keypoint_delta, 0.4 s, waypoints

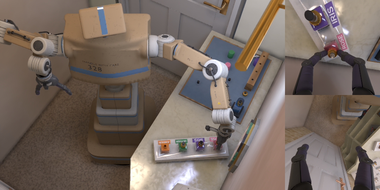R -433 1360 747, 0 100 0, 100 0 -2, 126, tips 0 -74 146, 0 74 147. L 349 1638 606, 0 100 0, 30 0 95, 24, tips 0 20 147, 0 -21 147. Base. Camera 2571, -2 88 47, 100 2 0

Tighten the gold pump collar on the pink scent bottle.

R500500500500500500500500500i500500500 L500500499496501482504501520t500480491i500528487 B500500500
